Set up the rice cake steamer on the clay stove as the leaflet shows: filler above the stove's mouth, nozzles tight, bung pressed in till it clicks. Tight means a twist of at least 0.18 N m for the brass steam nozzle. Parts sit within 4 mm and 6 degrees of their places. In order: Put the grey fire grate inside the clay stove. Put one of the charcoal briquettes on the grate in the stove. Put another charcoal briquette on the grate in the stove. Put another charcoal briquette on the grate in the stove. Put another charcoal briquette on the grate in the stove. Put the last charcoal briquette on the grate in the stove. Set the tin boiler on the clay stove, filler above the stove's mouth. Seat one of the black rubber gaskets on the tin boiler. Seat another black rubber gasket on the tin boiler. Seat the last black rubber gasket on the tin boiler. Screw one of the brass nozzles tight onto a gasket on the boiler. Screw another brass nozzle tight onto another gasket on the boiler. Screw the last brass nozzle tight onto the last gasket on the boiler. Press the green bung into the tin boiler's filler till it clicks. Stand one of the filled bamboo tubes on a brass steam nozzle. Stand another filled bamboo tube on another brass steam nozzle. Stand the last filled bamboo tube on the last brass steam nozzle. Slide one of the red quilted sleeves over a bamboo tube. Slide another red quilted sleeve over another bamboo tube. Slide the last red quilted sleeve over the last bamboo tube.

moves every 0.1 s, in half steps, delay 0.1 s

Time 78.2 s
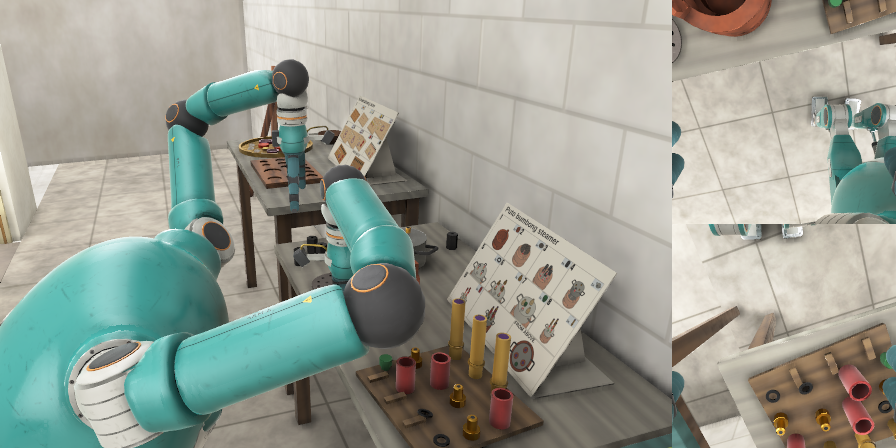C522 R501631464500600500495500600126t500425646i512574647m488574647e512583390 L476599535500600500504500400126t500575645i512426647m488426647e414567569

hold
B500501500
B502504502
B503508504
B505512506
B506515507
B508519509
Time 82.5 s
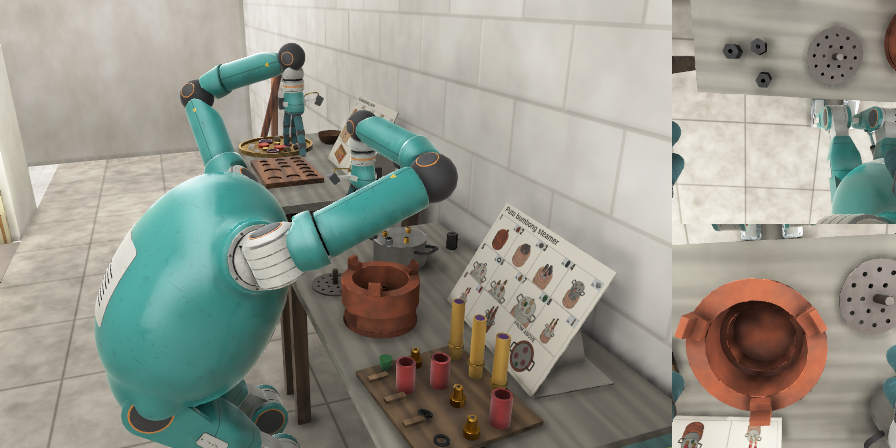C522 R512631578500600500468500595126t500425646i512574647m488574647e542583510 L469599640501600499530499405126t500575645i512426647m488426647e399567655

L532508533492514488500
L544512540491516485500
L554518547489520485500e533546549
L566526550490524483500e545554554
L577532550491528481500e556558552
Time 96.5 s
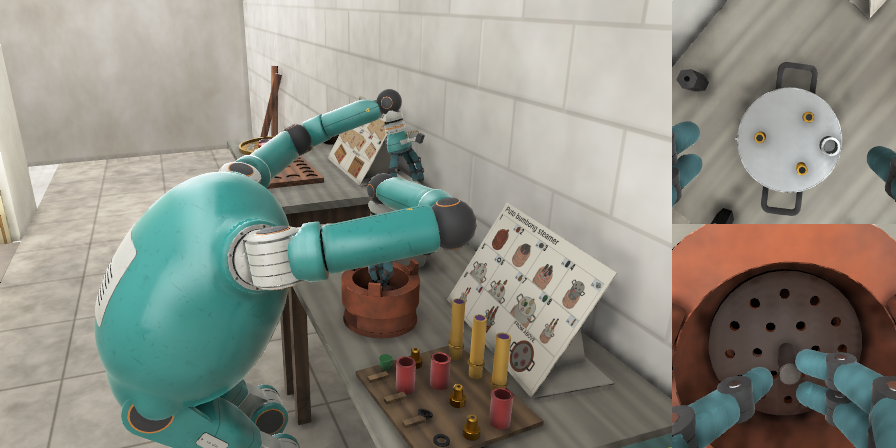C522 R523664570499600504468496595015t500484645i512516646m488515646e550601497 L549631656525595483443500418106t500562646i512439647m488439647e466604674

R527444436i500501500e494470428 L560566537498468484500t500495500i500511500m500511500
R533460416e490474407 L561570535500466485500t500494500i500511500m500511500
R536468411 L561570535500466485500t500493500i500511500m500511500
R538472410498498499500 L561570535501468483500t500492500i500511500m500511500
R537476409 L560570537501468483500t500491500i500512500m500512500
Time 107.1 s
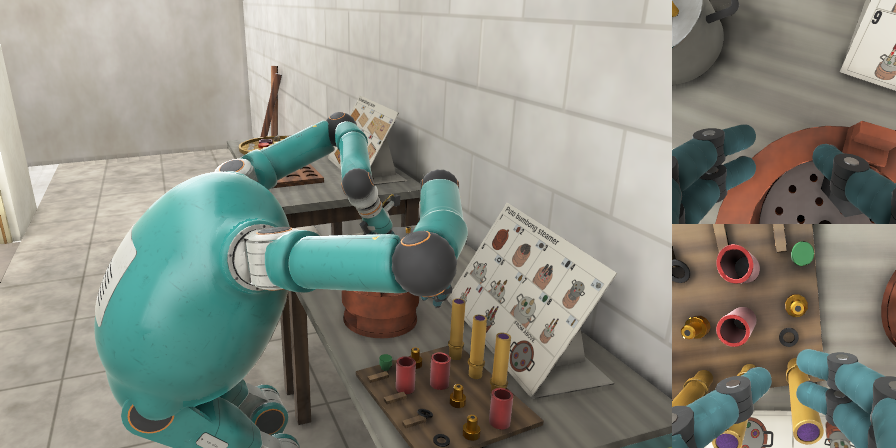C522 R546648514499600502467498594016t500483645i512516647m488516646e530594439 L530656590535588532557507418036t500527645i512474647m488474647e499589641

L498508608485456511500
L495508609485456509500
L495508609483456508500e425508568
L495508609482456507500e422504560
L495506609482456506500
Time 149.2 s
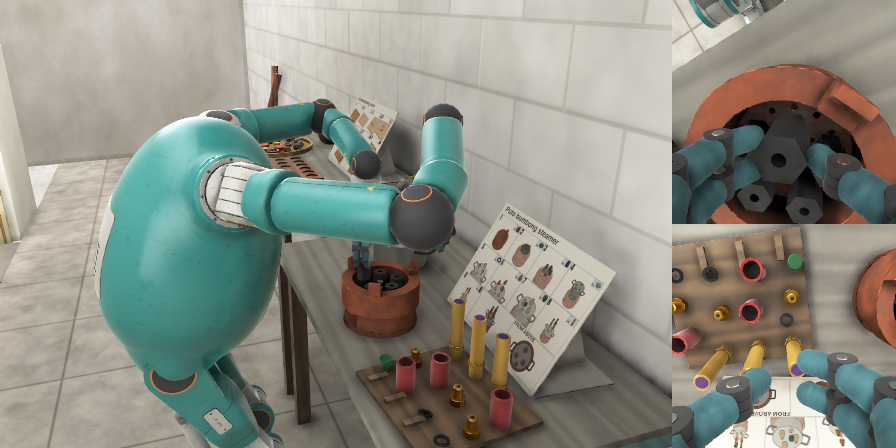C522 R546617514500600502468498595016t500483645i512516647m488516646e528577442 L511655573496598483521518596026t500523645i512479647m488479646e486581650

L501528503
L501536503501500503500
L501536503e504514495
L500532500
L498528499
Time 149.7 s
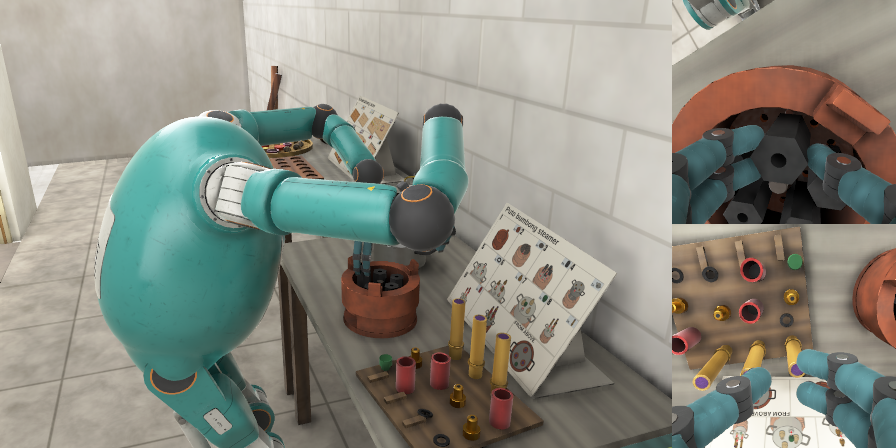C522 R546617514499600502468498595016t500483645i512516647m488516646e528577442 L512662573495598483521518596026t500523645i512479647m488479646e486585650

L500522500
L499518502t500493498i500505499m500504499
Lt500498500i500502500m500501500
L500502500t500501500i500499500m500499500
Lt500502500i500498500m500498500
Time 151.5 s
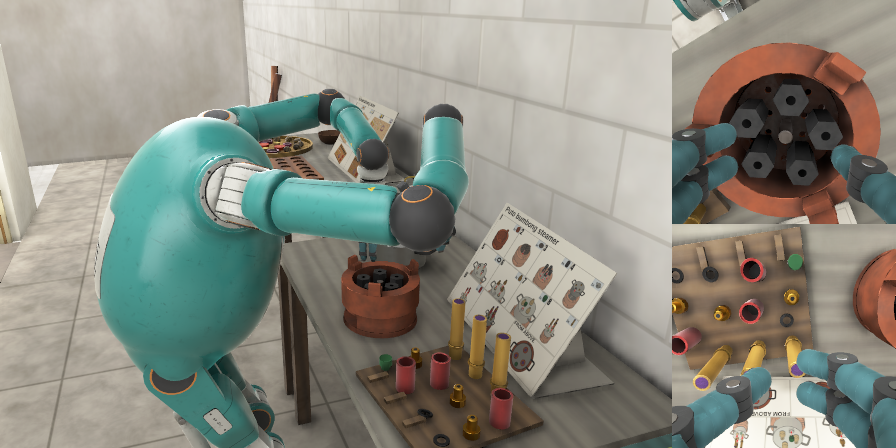C522 R546617514499600502468498595016t500483645i512516647m488516646e529577442 L517646570499600497521504598061t500540645i512461647m488462647e492573641

L505494498503500499500
L500500500
hold
Lt500501500m500499500
Lt500510501i500490501m500490501
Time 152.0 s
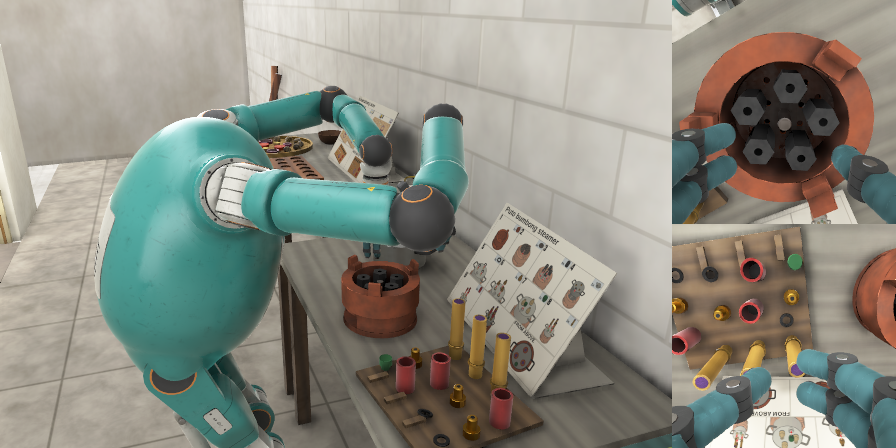C522 R546617514500600502468498595016t500483645i512516647m488515646e529577442 L518644569500600500521500598062t500540645i512461647m488461647e493571638

Lt500531498i500469498m500469498
Lt500550489i500452490m500452491
Lt500548482i500452484m500452484
Lt500533482i500466483m500466484
Lt500516488i500481488m500481488
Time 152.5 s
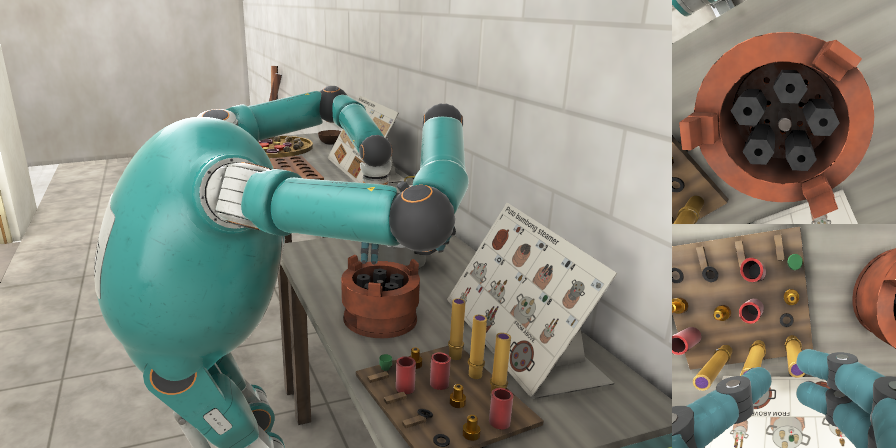C522 R546617514500600502468498595016t500483645i512516647m488516646e529577442 L518644569500600500521500598126t500591635i512411638m488411638e493571638

Lt500505495
Lt500505495m500496497
hold
R498496499500498500500t500495500i500504500m500505500 L501498503t500497503i500504503m500504503
R491480501500494500500t500487500i500512500m500513500e497480501 L503486512t500498501i500501501m500501501
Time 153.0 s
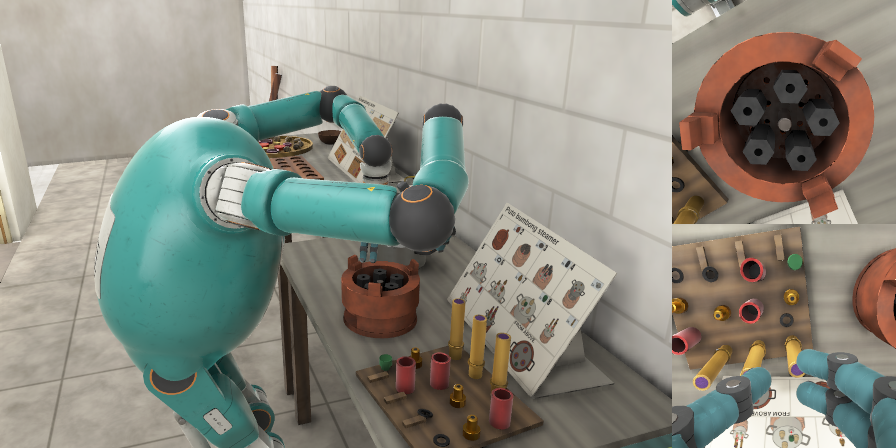C522 R546617514499600502467498595016t500483645i512517647m488516646e529577442 L518644569500600500521500598126t500602626i512398629m488398629e493571639

R480462502500488500500t500479500i500520500m500521500e496464500 L509474525t500496503i500503502m500503502
R464456504498474499500t500475500i500525500m500526500e497468501 L514482549t500498501i500499499m500499499
R450464505497462501500t500474500i500527500m500527500e500478504 L519500573t500496503i500501501m500501501
R445466507497454501500e497472501 L525510589500498500500t500499501i500502501m500502501
R442472508500450500500e495468502 L527518594i500501501m500501501
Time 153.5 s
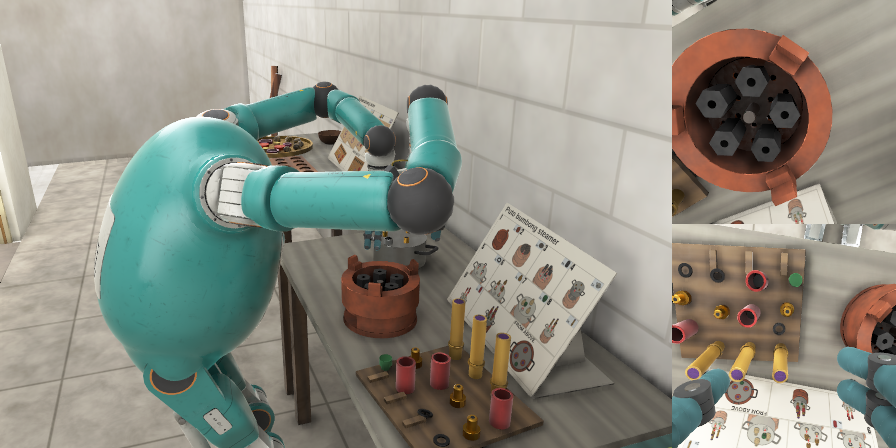C522 R537607514499600501447499585078t500452646i512546647m488547647e528571442 L522641582500600500521500598126t500597630i512400631m488400631e488569646

R439474506500450500500 L526522596t500497502i500503502m500503502
R439476506497450501500m500501500 L526524596t500501500i500501501m500501501
R439476506497448501500 L528522597500498500500t500499501i500501500m500501500
R440478507500450500500e502478512 L528522597t500497502i500502501m500502501
R444480504500454500500e496468509 L526522596t500501499i500500499m500500499
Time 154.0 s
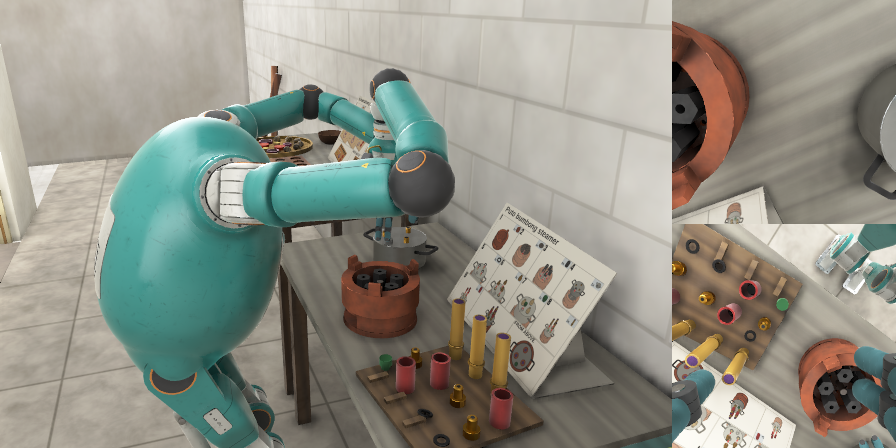C522 R521601516500600500414500551090t500446646i512553647m488553647e528565445 L530647608500600499520501598126t500596631i512403632m488403632e478573658

R448486504499460502500e502478512 L526520596
R461498505499466502500e507494514 L526524596502498501500i500499499m500499499
R475506502500476500500 L526524596
R488504502500488500500 L529518595
L526522592
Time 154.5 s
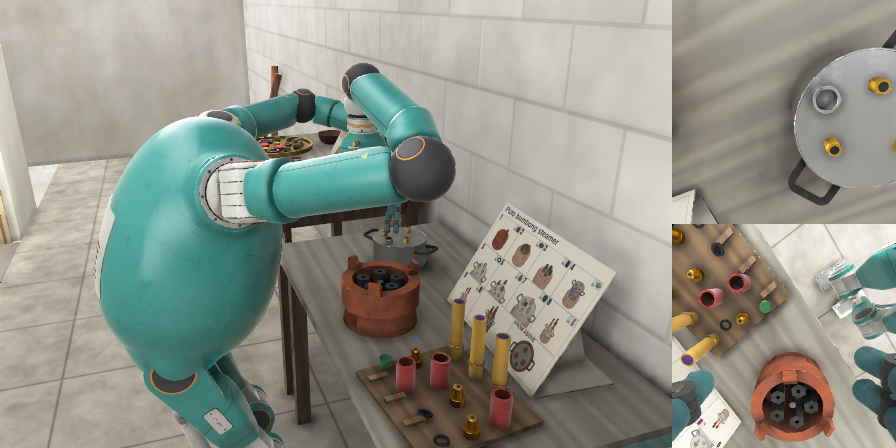C522 R510599517500600500402500522091t500446646i512553647m488553647e529561447 L537653634499600500519500598126t500597630i512404632m488404632e472576663

L525522585500498500500
L520524571
L516524550
L510522533
L505514515
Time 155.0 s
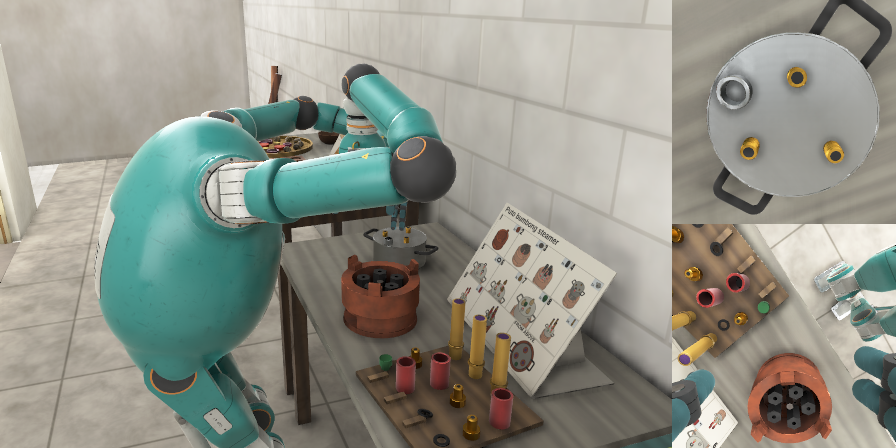C522 R510599517500600500402500522091t500446646i512553647m488553647e529561448 L543660652499600499518501598126t500597630i512404632m488404632e472581664

hold
L500502500
hold
hold
hold
L500514500
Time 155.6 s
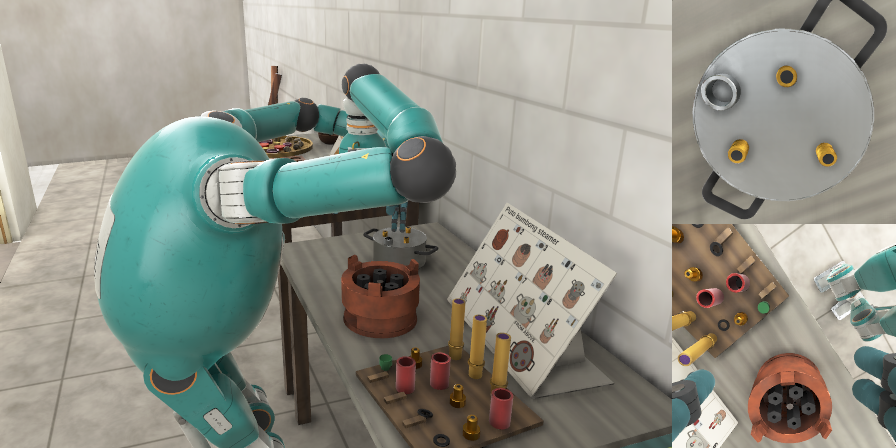C522 R510599517500600500402500522091t500446646i512553647m488553647e529561448 L543661654499600500518500598126t500597630i512404632m488404632e472582663

L498532499501498498500
L497546501
L499550502
L500550500
L500546500
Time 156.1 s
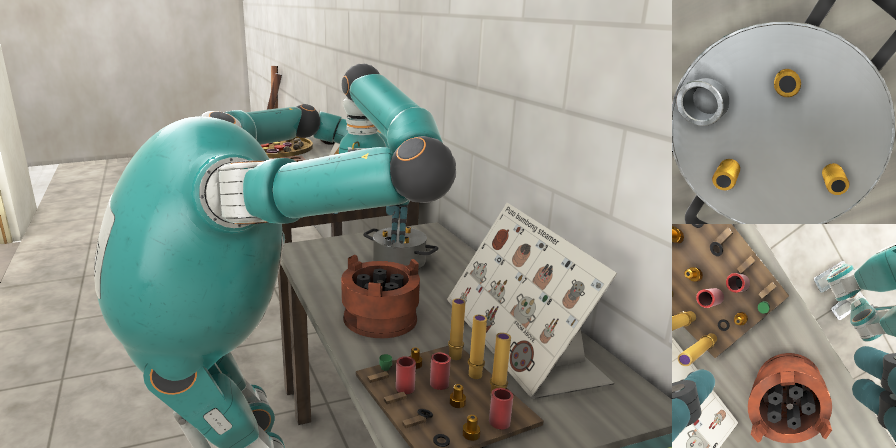C522 R510599517500600500402500522091t500446646i512553647m488553647e529561448 L543671654500600500517500599126t500597630i512404632m488404632e473587663

L499536502
L500528500
L500514500
hold
L500500500
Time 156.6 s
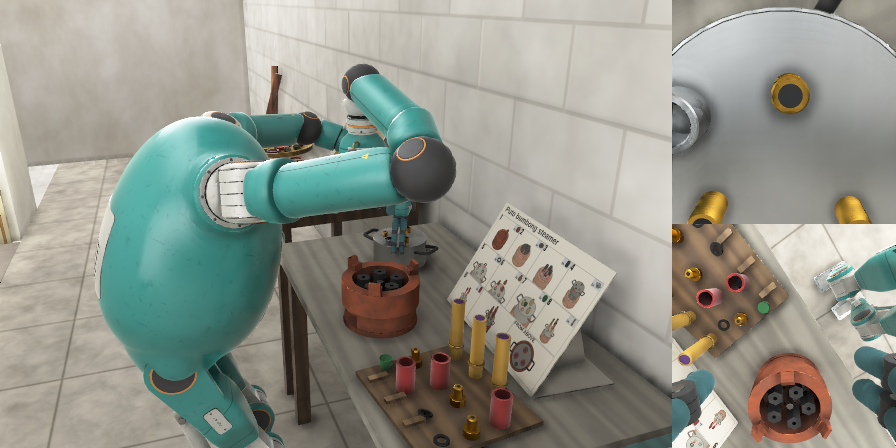C522 R510599517500600500402500522091t500446646i512553647m488553647e529561448 L543678654500600500517500599126t500597630i512404632m488404632e474592661

Lt500496504i500505503m500505503
Lt500495504
Lt500495504i500505503m500505503
Lt500494504i500505503m500505503
Li500504503m500504503
Lt500496503i500505504m500505504
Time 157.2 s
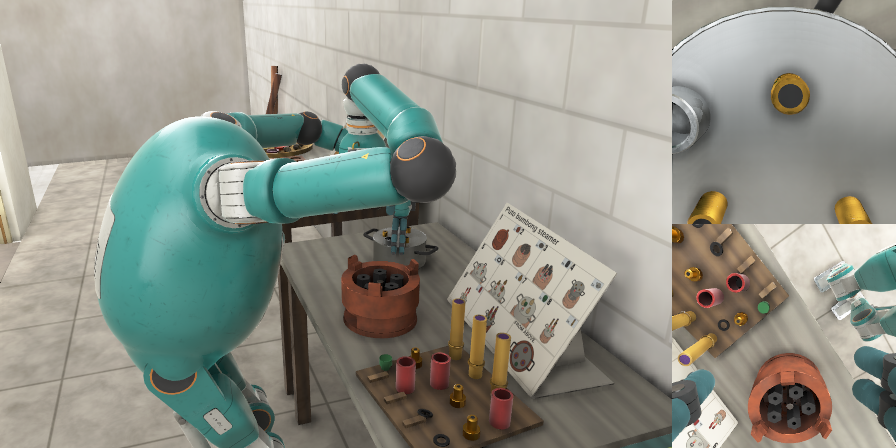C522 R510599517500600500402500522091t500446646i512553647m488553647e529561448 L543678654500600500517500599126t500592634i512409636m488409636e474592661

Lt500497503i500505504m500505504
Lt500497502i500505502m500505502
Lt500483508i500515506m500515506
Lt500467511i500526509m500526509
Lt500462512i500529510m500529510
Lt500463511i500529510m500529510
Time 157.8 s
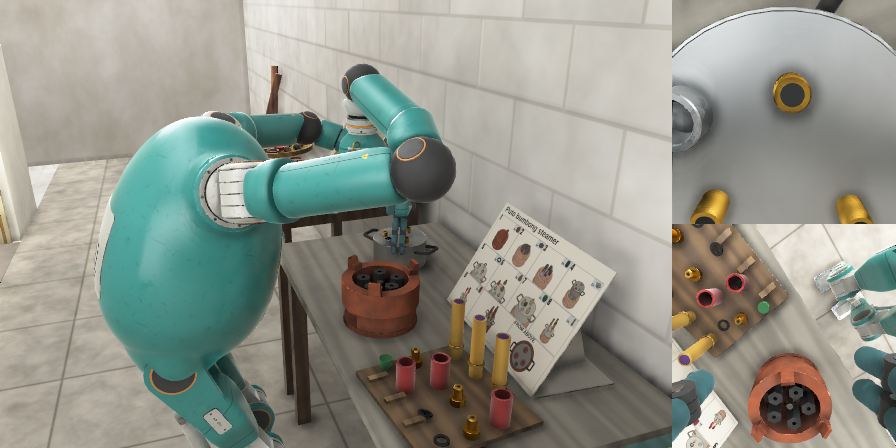C522 R510599517500600500402500522091t500446646i512553647m488553647e529561448 L543678654500600500517500599126t500586638i512415639m488415639e474592661

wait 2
L500480500
L498454499
L500424489498504499500
L498404475500508500500e492444509
L492406453500512500500e491444507
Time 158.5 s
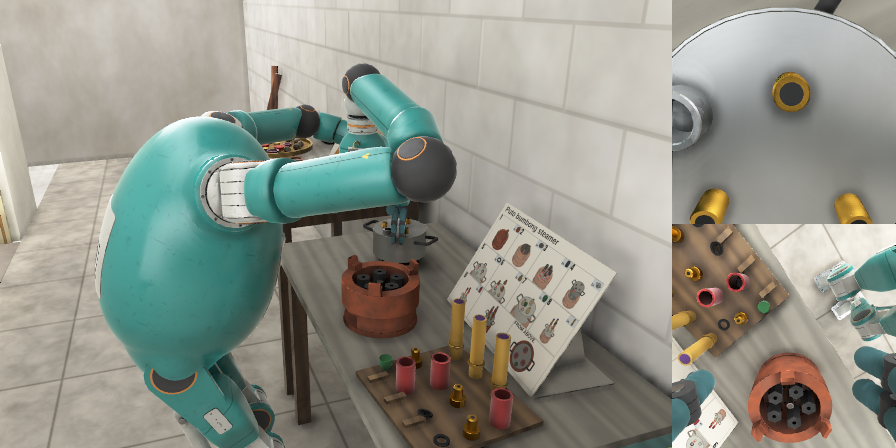C522 R510599517500600500402500522091t500446646i512553647m488553647e529561448 L543668652500600500519500598126t500586638i512415639m488415639e472587663

L487416434500516500500e491452505
L481434418500516500500e498462499
L476446407499516502500e504470495
L477452401500518500500e511472489
L476462398500518500500e520478483
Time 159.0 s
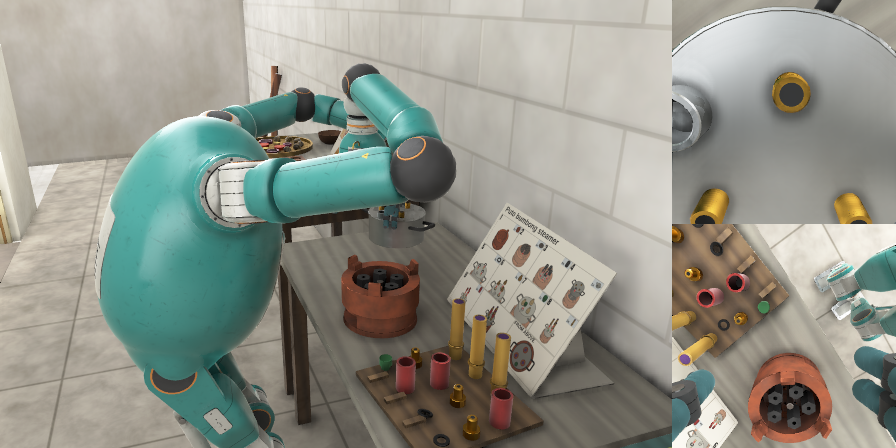C522 R510599517500600500402500522091t500446646i512553647m488553647e529561448 L538649632500600501533499594126t500586638i512415639m488415639e471575664

L478462399500518500500e525480478
L478464399499518502500e529482473
L475464400499516502500e532482470
L476462398500516500500e535482465
L476464398500518500500e537482459
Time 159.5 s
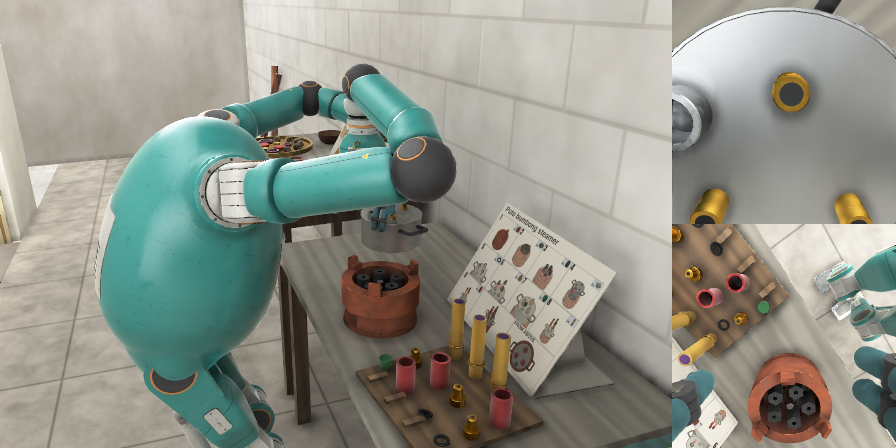C522 R510599517500600500402500522091t500446646i512553647m488553647e529561448 L531640605500600501548499588126t500586638i512415639m488415639e477570658

L478462399500518500500e539478454
L475466400499518502500e542482448
L475468400499516502500e541484446
L478480408500516500500e538488442
L481502422500514500500e533500449
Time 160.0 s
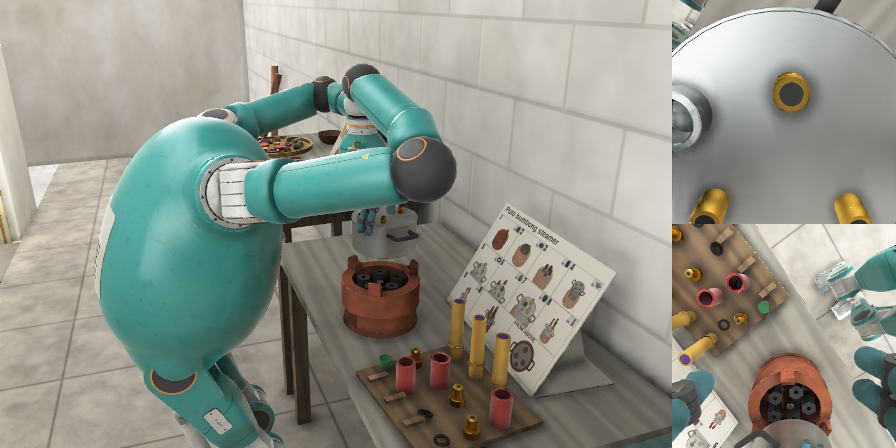C522 R510599517500600500402500522091t500446646i512553647m488553647e529561448 L524632579500600501561499579126t500586638i512415639m488415639e488565645

L487520449500510500500e524510464
L494530473500508500500e514516482
L497520492e507512494
Le500502500
hold
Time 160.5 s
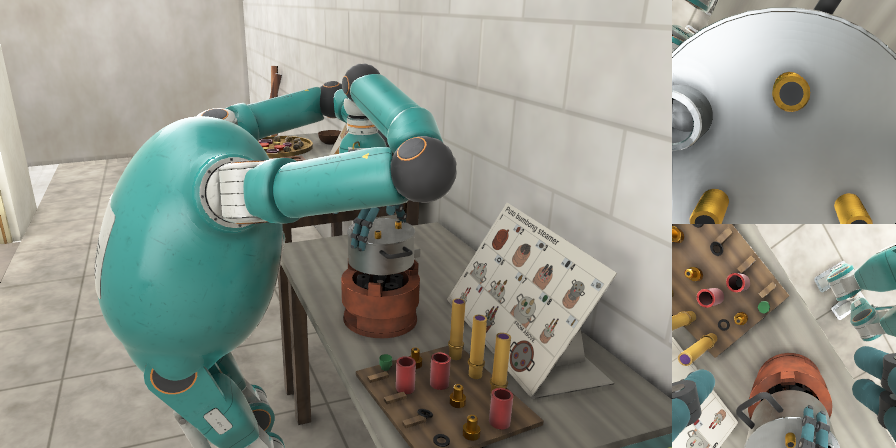C522 R510599517500600500402500522091t500446646i512553647m488553647e529561448 L522638569501600502567498574126t500586638i512415639m488415639e494568637

hold
L500514500
L502526501499498502500
L502528501
L500522500
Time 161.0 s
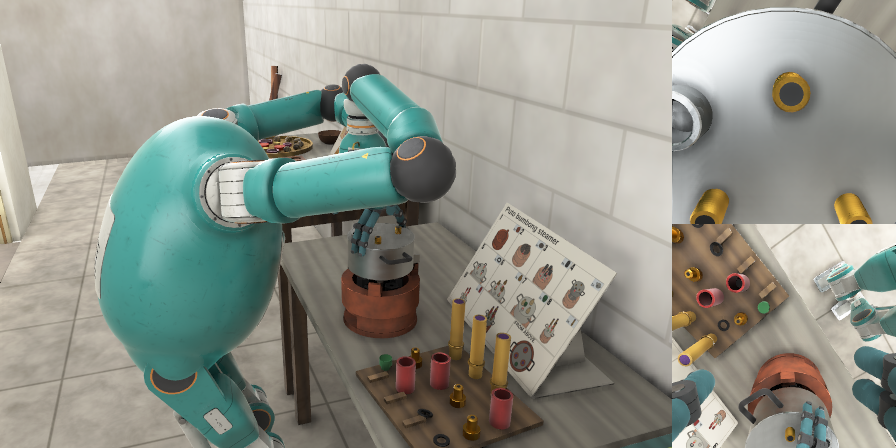C522 R510599517500600500402500522091t500446646i512553647m488553647e529561448 L522642569500600502566499575126t500586638i512415639m488415639e494570637

L500518500
L500512500
hold
hold
hold
Rt500497501i500503501m500503501
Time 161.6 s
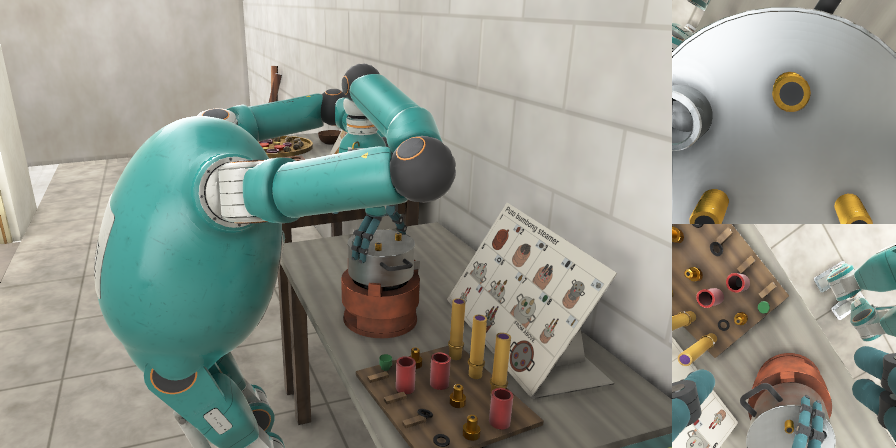C522 R510599517500600500402500522091t500446646i512553647m488553647e529561448 L522645569500600501567499575126t500586638i512415639m488415639e494573637

Rt500490501i500510501m500510501
Rt500484501i500516501m500515501 L500500500
Rt500485499i500516499m500517499
Rt500490499i500511499
Rt500494499
hold
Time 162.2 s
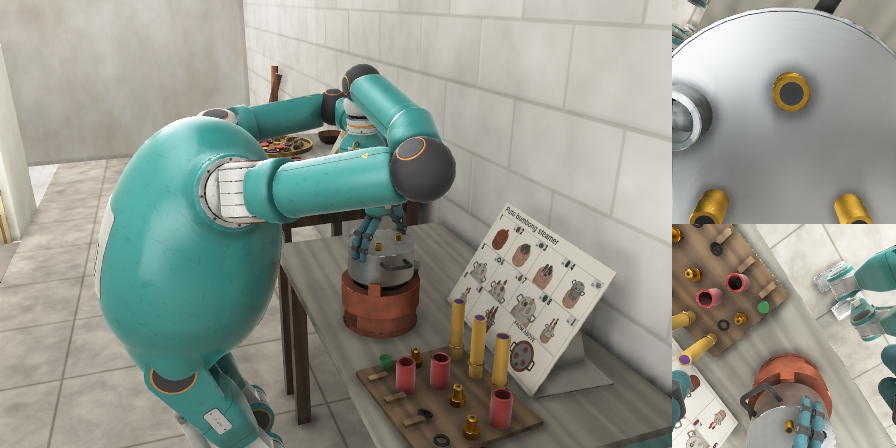C522 R510599517500600500402500522126t500428646i512572647m488572647e529561448 L522645569500600501567499575126t500586638i512415639m488415639e494573637

hold
L500496500500500500500
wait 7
Lt500467511i500528510m500528510
L500500500t500484507i500513506m500513506
Lt500500499i500499500m500499500
Lt500501499i500498499m500498499
Lt500502498i500497498m500497498
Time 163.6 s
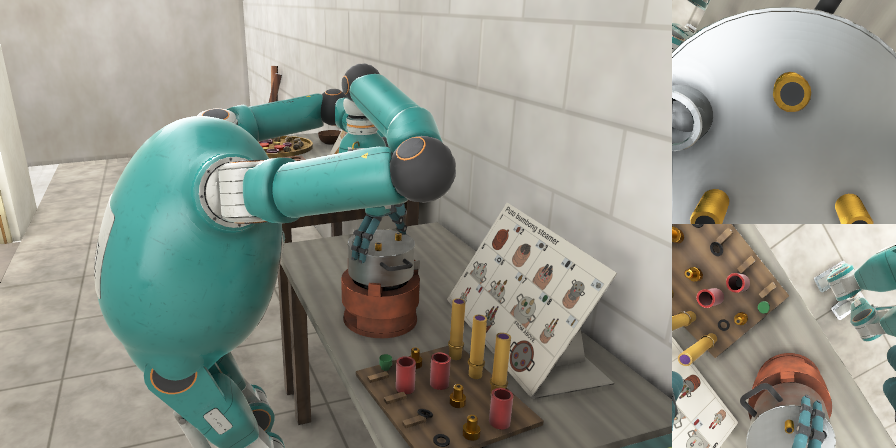C522 R510599517500600500402500522126t500424646i512574647m488574646e529561448 L522645569500600501567500575126t500588637i512414638m488414638e494573637

Lt500503498i500497498m500497498
Lt500509493i500492495m500492495
Lt500506496m500492496
Rt500501500i500499500m500499500 Lt500503498i500497498m500496498
R502490494t500510500i500491500m500490500 L498488499i500501501m500502501
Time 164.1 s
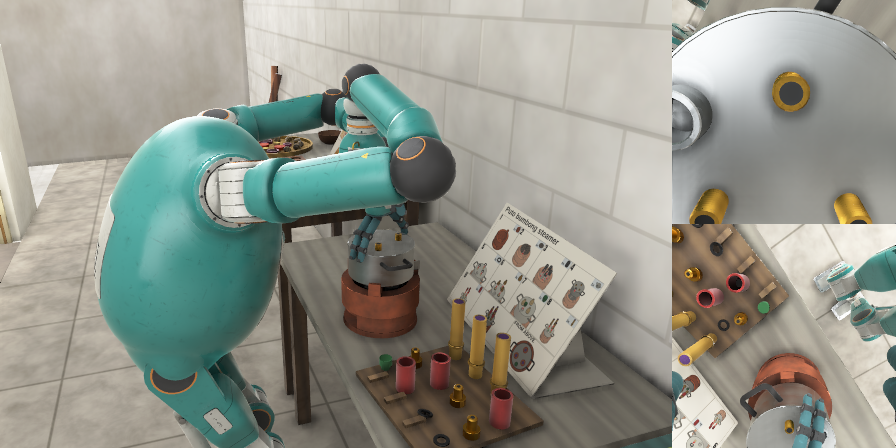C522 R510599517500600500402500522126t500424646i512574647m488574646e529561448 L522645569500600501566499575126t500595631i512406634m488406634e494573637

R508476486t500512500i500488500m500488500 L498470499t500499501i500502501m500503501
R515492470t500511500i500489500m500488500 L493452510
R524528454t500508499i500490499m500489499 L485442526
R530558445500502500500t500507500i500490500m500488500 L472454551
R531572443t500506499i500489499m500488500 L462482575
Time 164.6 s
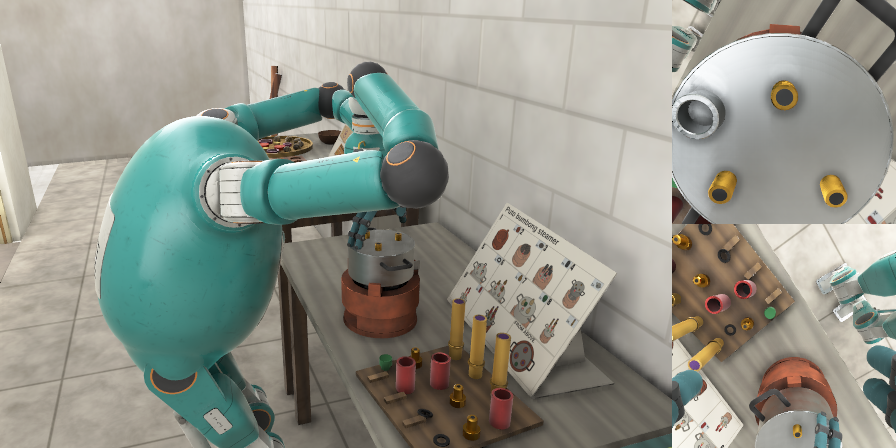C522 R513599511500600500402500522104t500438646i512560647m488559647e524562440 L520636572500600501566499575126t500595632i512407634m488407634e492568640

R531578443498502499500t500506500i500489500m500487498 L455508590
R531578443498502499500t500507500i500489497m500488494 L454520593
R532578444500502500500t500508500i500488492m500487488 L453524591
R531578443500502500500t500509500i500487487m500488487 L453524591
R531578443t500509496i500488487m500489490 L453522589499500502500e414498559
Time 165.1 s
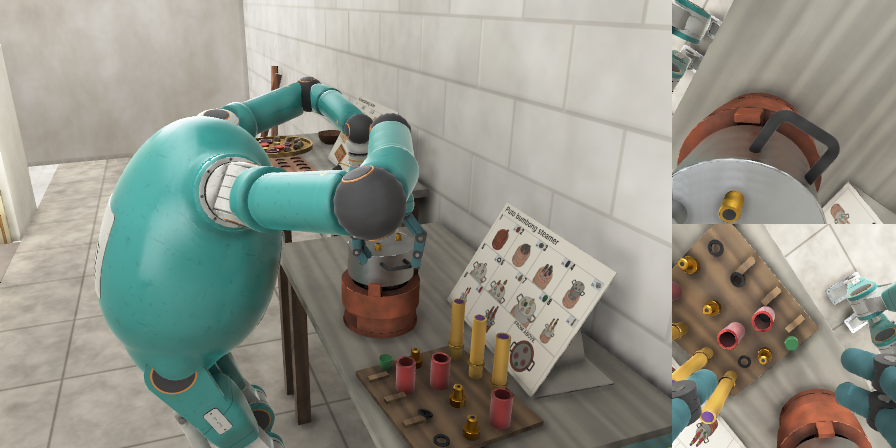C522 R522620496499600500403499524075t500449646i512542644m488538641e508565422 L509637595500600501567499575126t500595632i512407634m488407634e475567660

R532578444501502498500t500509493i500489492m500490495 L453524591
R532578444t500509489i500490496m500492498 L456524583
R532578444500504500500t500512487i500492499 L460524574
R532578444t500511490 L471524557
R532578444t500508495m500498500 L481526540
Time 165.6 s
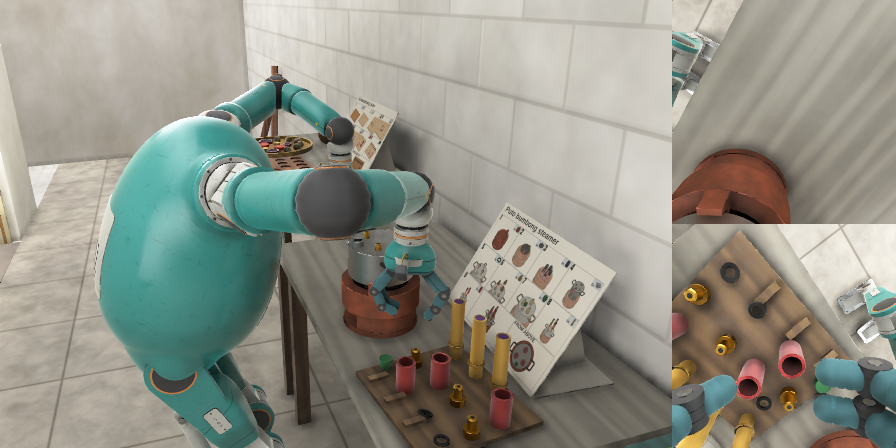C522 R531642481499600500403499526043t500465635i512525631m488524631e498562417 L497643617500600500567500575126t500595632i512407634m488407634e451568673

R531580442501502498500t500506499m500499500 L491520522
R532580444t500505500 L497510507
R532580446500504500500t500504500 L499502502
R530582450t500503500
R525580456499502497500
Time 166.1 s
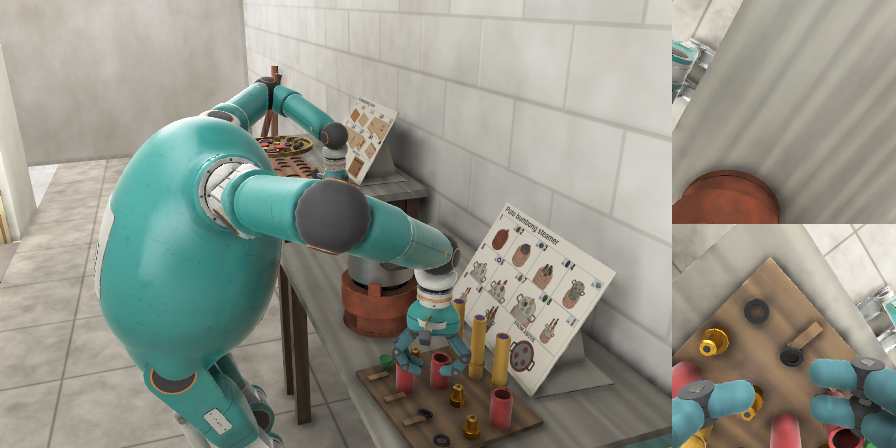C522 R540663465499600501404499528030t500475630i512522631m488522631e498567416 L494647623500600501567500575126t500595632i512407634m488407634e445569675

R519576467499502497500
R511562479e516532503
R505550489e515524506
R503530497
R500514500500502500500
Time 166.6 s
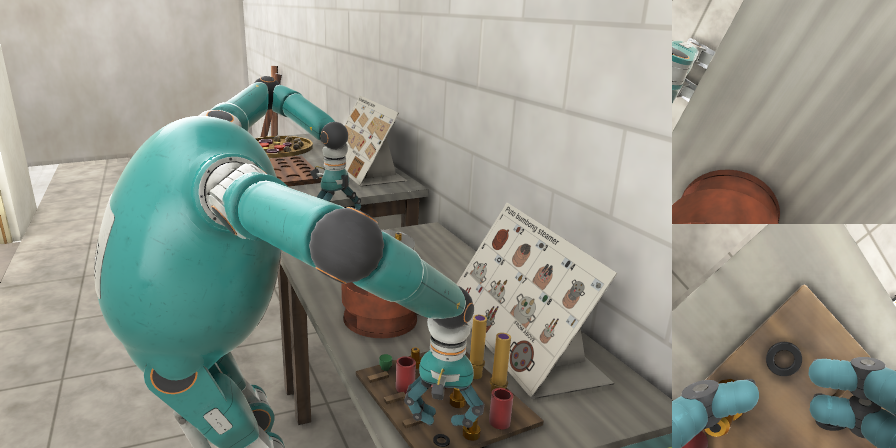C522 R544682457500600500404500529029t500477630i512522631m488522631e502577416 L494647623500600501567499575126t500595632i512407634m488407634e445569675

hold
hold
R500502500
R502518501
R501534503
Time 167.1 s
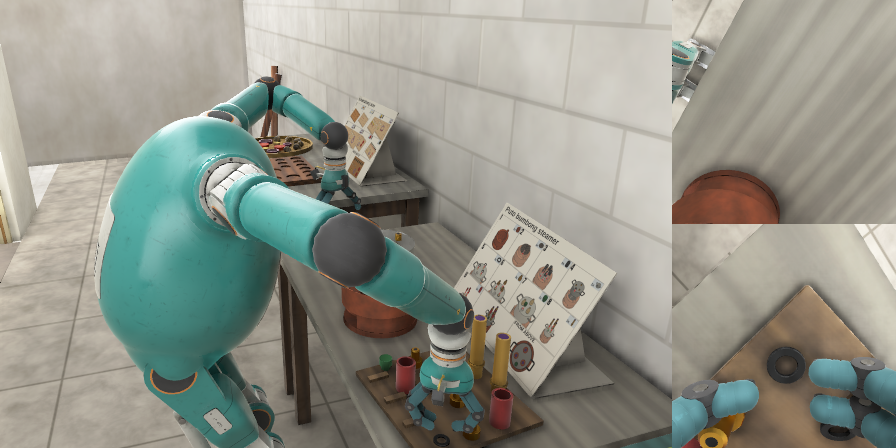C522 R544684457500600500405500530029t500477630i512522631m488522631e503578417 L494647623500600501567499575126t500595632i512407634m488407634e445569675

R501536503
R500530500
R500518500
hold
hold
